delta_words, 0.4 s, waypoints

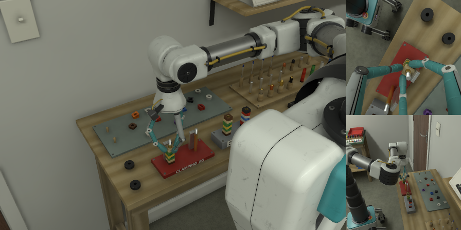R -8 679 710, 3 100 -4, -52 5 85, 18, tips 0 -8 199, 18 9 200, -16 8 200. Camera 748, -1 62 79, 100 1 0

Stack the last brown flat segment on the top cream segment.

R left 5 up 36 away 6 ccw 1 open 21t500484501i507505500m493505500
